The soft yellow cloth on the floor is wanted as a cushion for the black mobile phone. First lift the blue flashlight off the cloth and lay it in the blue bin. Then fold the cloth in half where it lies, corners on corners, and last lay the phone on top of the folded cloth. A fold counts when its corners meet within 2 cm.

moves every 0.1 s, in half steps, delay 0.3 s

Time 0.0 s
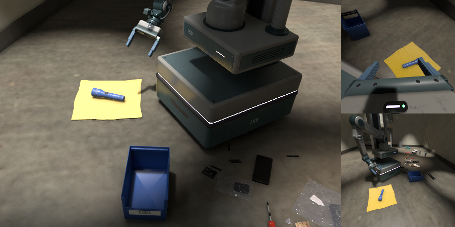C539 R471679586455566440415488551110e490553615

hold
R501500498
R504496493500496500500
R507492482502488501500
R512488471502480501500
R518482460503472503500e498480480
R524476450502464504500e501474480
R532472443503456505500e501470474
R541470438505448507500e498466465
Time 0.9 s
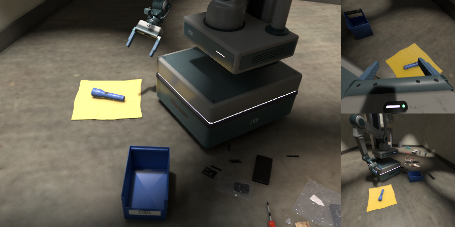C539 R472678582459567437411487544110e489552613

R550468437506442508500e500462459
R558466439507434511500e502458454
R568466447508426512500e504456451
R578482469513420513500e501462449
R588510510520416517500
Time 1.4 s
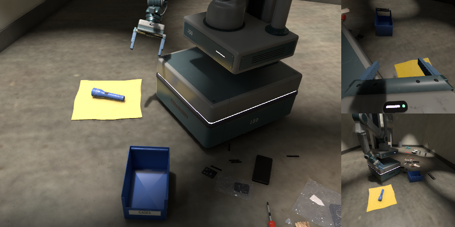C539 R481671567484568429402481504110e489543605

R592538556524408518500
R588550591527402517500
R577550611526394519500
R559542622522388518500
R539536629517380517500
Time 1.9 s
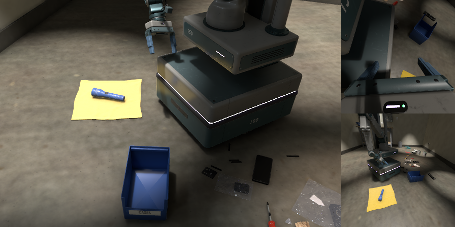C539 R502670565524579443429474435110e488536593

R515532622511380512500e458534434
R499528601503390503500e452546421
R488524583502402494500e452556411
R482518578502408488500e458558410
R470514579503408487500e463560407
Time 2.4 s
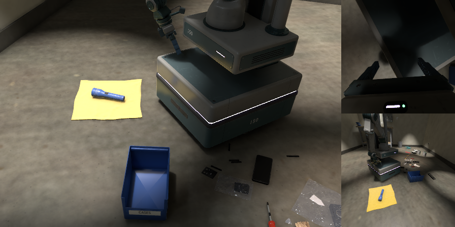C539 R515681595542591494522484404110e480542583

R436514580505396488500e469562399
R386526561508382496500
R346538525506378505500
R332544483503384513500
R338542451498392514500
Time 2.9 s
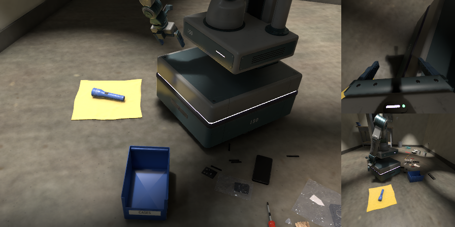C539 R507685616537587532587479456110e470556560

R354540425495400512500
R374536408493408512500
R394532399493418512500
R415528398491428511500e512538442
R436526402491436508500
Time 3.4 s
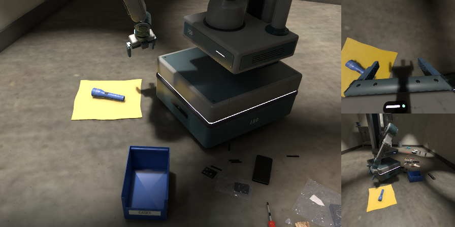C539 R468695610486587547585487551110e469569538

R452520413492448506500
R466516428493458505500
R479510444495468503500
R488508464496480502500
R494504482497490503500
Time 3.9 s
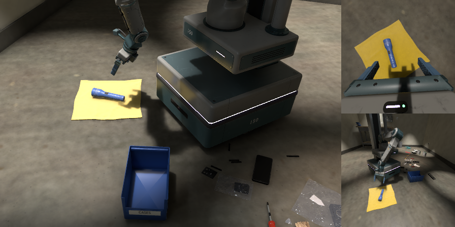C539 R447702584457588522540497592110e472577525

hold
R500500500
hold
hold
R500504500
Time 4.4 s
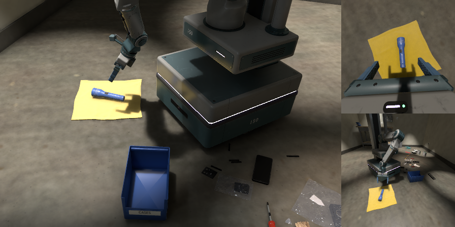C539 R444704576452587512523500597110e473579522

R500516500e502518494
R500532500e502536494
R500546500e500546497
R500548500e498548499
R500542500e500542500
R500528500e503526500
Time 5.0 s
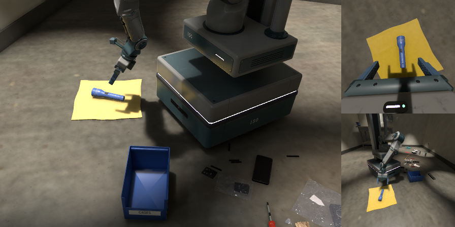C539 R444709576452587512524500597110e473583521

hold
hold
R500498500
hold
hold
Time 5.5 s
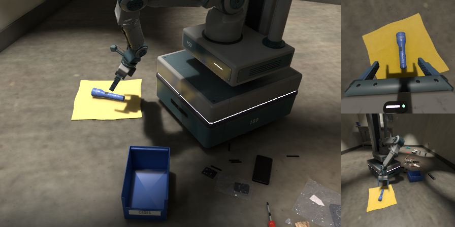C539 R444716576452587512524500597110e473592521

R497510503500500500494
R495522506500500500477
R490538512
R486552517500500500482
R481566520
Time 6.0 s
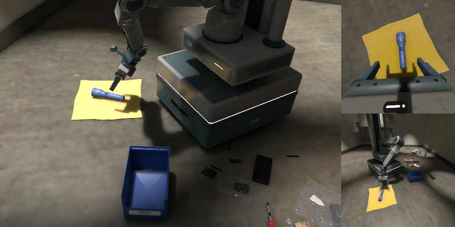C539 R444718576452587512524500597091e473592521

R478572520500500500489
R479570519
R481560513500500500497
R482546509
R486534504e497526516
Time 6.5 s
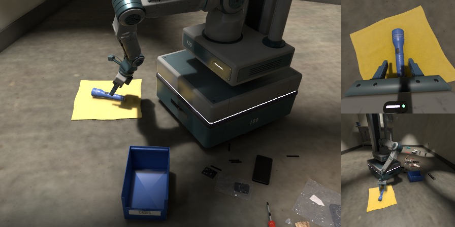C539 R439733581452587511524500597058e470607526

R490522502
R494514501
R497508500
hold
hold
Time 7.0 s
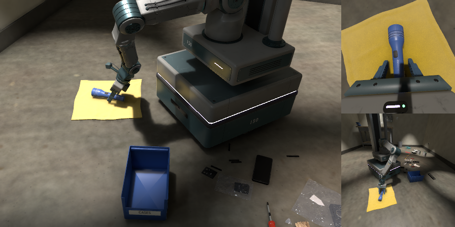C539 R435743583452587511524500597055e469617531

R500498500500500500490
R500498500500500500490
R500500500500500500490
hold
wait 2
R500500500500500500490
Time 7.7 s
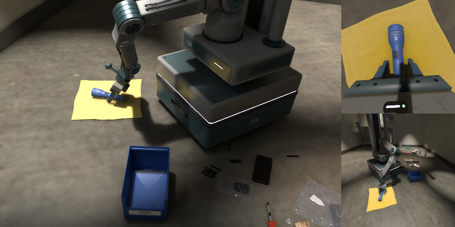C539 R435744583452587511524500597055e469618531

R500500500500500500490
R500500500500500500490
R500500500500500500490
R500500500500500500490
R500500500500500500490
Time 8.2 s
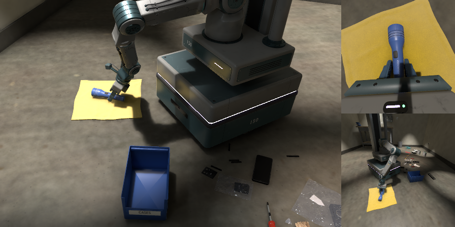C539 R435744583452587511524500597035e469618531

R500500500500500500490
R500500500500500500490
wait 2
R500488500
R501474498
R501452493500498500500
R501436483500494500500
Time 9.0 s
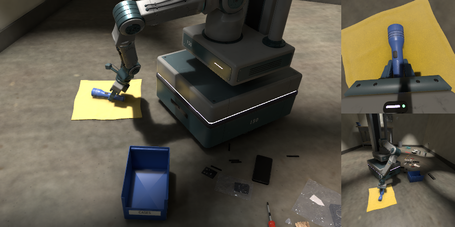C539 R435744583452587511524500597029e469618531

R503424466500488500500
R506422445500482500500
R510426425500474500500e524430452
R513434409500468500500e531432447
R518440400500466500500e539440441
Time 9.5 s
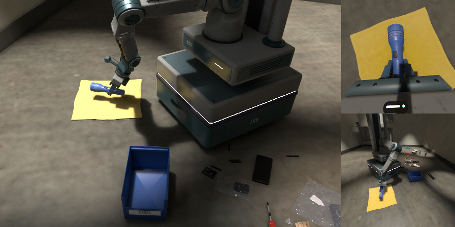C539 R436731579452587509519500598029e470606527

R520444394499464502500e543446442
R523448394499462502500e546446445
R524450393500462500500e548446452
R527458392500462500500
R530468392500462500500
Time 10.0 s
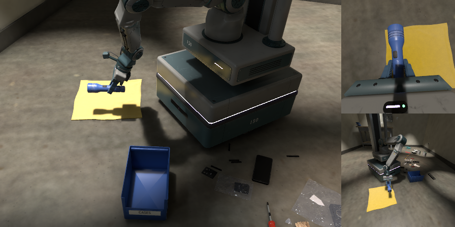C539 R440714555451587496491500600029e479588512

R534480393500462500500
R536488392500462500500
R537494390497462500500
R538498391497460500500
R540500393500460500500
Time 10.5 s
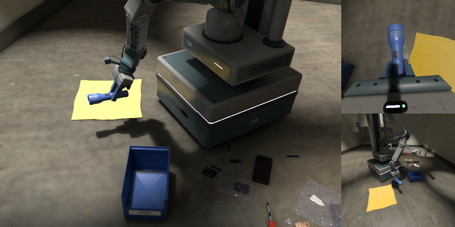C539 R448704527456587480458499591029e492577499

R543500392500460500500
R546500392499462502500
R547502391497462500500
R548504392498460499500e536496478
R550506393500460500500e534498481
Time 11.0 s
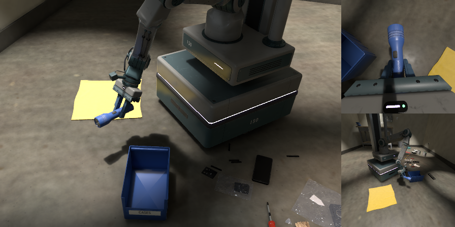C539 R458704498466588466429500570029e505575489

R551506394499462502500
R554506394497462500500
R557502397498460499500
R558498400500462500500
R553492409499466502500
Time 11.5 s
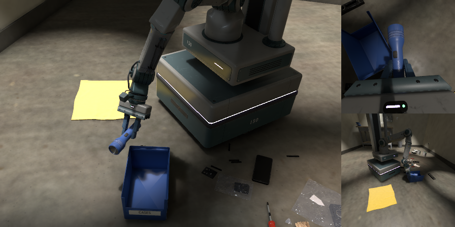C539 R471706470480587456409500541029e516574482

R547494422498470499500
R533494444498478499500
R519496464498488499500
R508496484499494502500
hold
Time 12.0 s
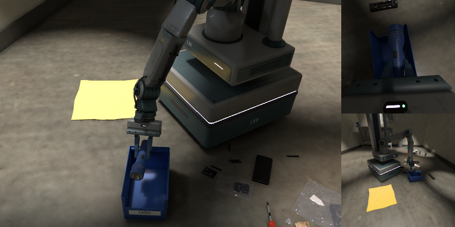C539 R485706445495587452400500509029e523574479

hold
hold
R501508498
R503520500
R504538498498498499500
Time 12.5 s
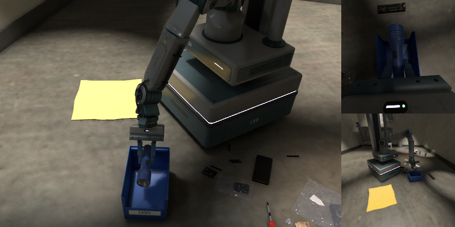C539 R488705440498587451400500503029e525574478

R504552498
R504572498
R503582500
R502586501
R500582500500500500500
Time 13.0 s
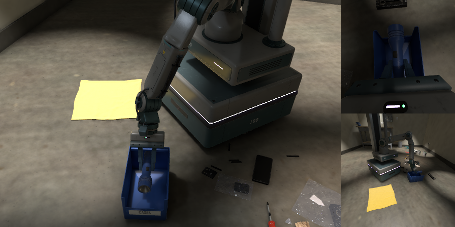C539 R489715440499587451400500502029e524581476

R500574500
R500562500
R502546501
R500532500
R499520502
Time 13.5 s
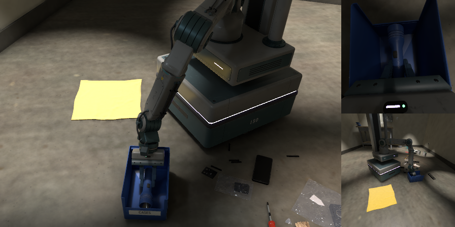C539 R489736440499587451400501502029e522602474

R499512502500500500517
hold
hold
hold
hold
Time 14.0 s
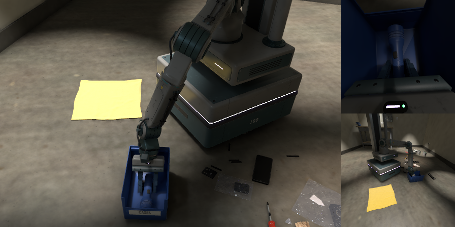C539 R489743440499587451400500502046e522610474

hold
R501488498
R501474498
R498450499
R499430502
R500408500
R500396500
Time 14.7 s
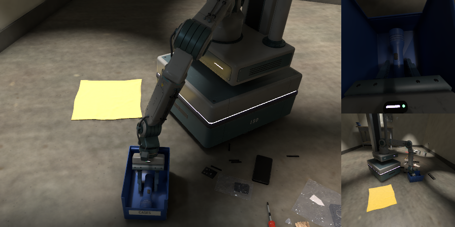C539 R489739440499587451400500502046e522608474

R500392500
R497396503500502500500
R495414512500508500500
R494434523501514498500
R492460538501522498500
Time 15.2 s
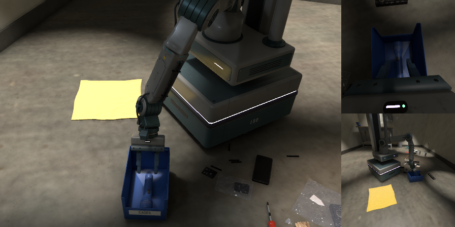C539 R489714440499587451400500502046e524585475

R487480549501530498500
R485498558501534498500
R482504563503536500500
R483504564503538500500
R486500564501538498500
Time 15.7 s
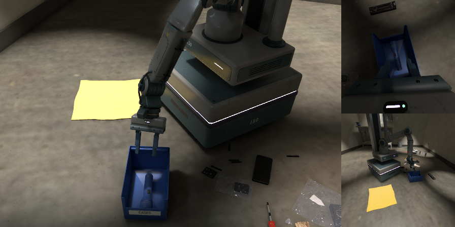C539 R487702449491587452402501521046e527570479

R485496565501538498500
R485494565503538497503
R486494564503538497500
R486496564503538500506
R486498567503538500500
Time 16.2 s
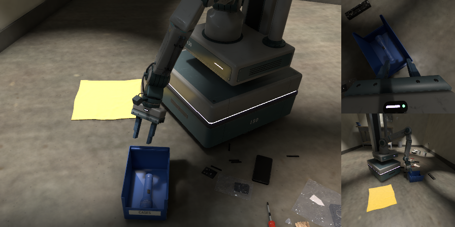C539 R482702466477588459415502553046e528569479

R486498567501536498510e486496507
R487498565501536498500e482494509
R487500565501538498506
R489500566501538498500
R489500566503538497500
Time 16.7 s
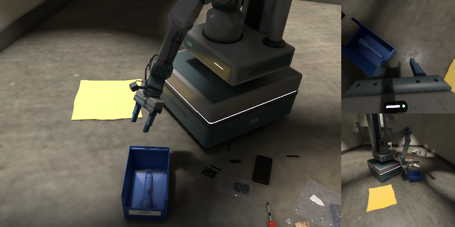C539 R479701483466589470438503578065e527568480

R490500565503538497500
R490500565501538498500
R491500568501538498500
R491502568501538498500
R490508565501538498500
